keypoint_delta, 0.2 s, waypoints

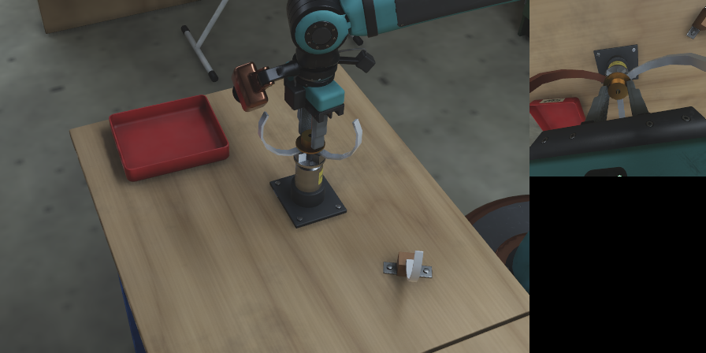R 75 833 951, 0 100 0, 47 0 -88, 31. Camera 988, 0 70 71, 100 0 0

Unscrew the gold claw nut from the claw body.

R501500500538501512461501488
